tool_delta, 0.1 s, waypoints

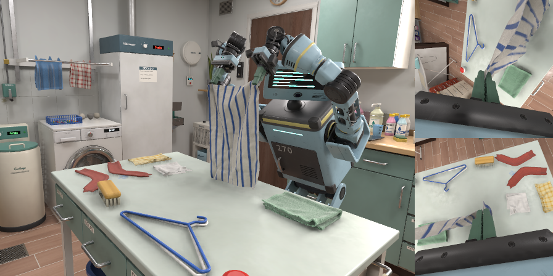R 30 11 1283, -44 82 -37, -65 0 76, 1. L 179 10 1109, -37 81 -46, 62 58 53, 2. Base. Camera 1300, 1 20 98, 100 -3 0

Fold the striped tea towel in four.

R501500501501500500502 L500500501500500500498 B500500500
